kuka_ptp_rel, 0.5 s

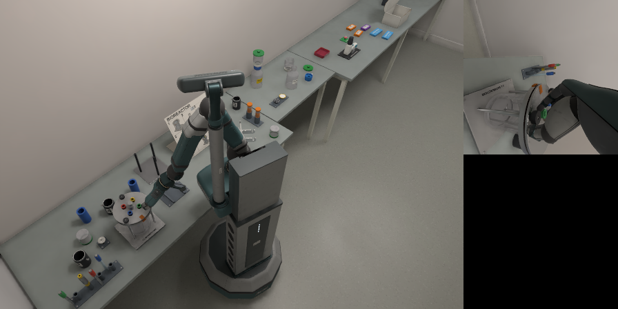R joints -84 14 140 -23 -49, 125 456 203, 49 29 -82, -52 86 -1, 18, tips 15 23 124, 15 70 126, 6 43 74. Torso joints 663. Base. Camera -773 521 1502, 56 -33 -76, -50 -87 0

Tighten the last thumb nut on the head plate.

PTP_REL {A1 0.02, A2 0.09, A3 -0.11, A4 0.02, A5 -0.01}
GRIP(11.6)
SET_thumb({thumb_x 0.8, thumb_y 4.6, thumb_z -0.5})
SET_index({index_x 0.1, index_y -6.5, index_z 0.8})
